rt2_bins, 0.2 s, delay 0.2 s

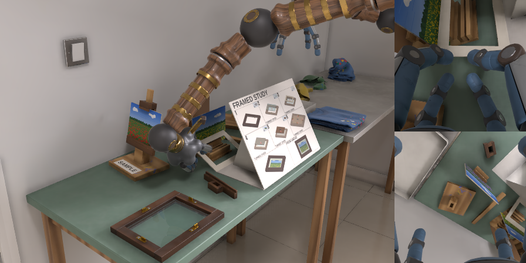R 717 -195 1131, 0 0 -100, 0 100 0, 195, tips 0 -110 179, 109 0 179, 0 109 179, -109 0 179. L 698 420 852, 35 -78 -52, -85 -50 17, 36, tips 0 28 179, 28 0 179, 0 -28 179, -28 0 179. Base. Camera -210 1307 1433, 66 -65 -37, -70 -71 0

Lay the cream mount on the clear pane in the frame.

0 128 128 128 128 128 128 0 128 128 128 128 128 128 128 128 128 128 128 128 132 117 122 128 128 128 207 128 128 128 128 128 128 128 128 128 128 128 128 128 128 128
